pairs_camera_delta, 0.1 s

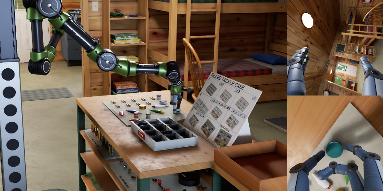R 173 72 2364, -2 97 24, -43 21 -88, 23, tips 0 -34 146, 12 34 147, -12 -22 97. L -424 -504 2932, 35 -51 79, 9 85 51, 126, tips 0 75 145, 12 -74 147, -12 -74 147. Base. Camera 718, 1 -97 -26

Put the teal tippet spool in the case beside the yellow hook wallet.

R: position x=+0 y=+0 z=+0 grip=-7 thumb thumb_x=+0 thumb_y=+5 thumb_z=+0 index index_x=+0 index_y=-4 index_z=+0 middle middle_x=+0 middle_y=+0 middle_z=+0 | L: position x=+0 y=+0 z=+0 rotation rx=-0.1 ry=+0.0 rz=+0.0 index index_x=+0 index_y=+0 index_z=+0 middle middle_x=+0 middle_y=+0 middle_z=+0 | base forward=+0 left=+0 turn_left=+0.0
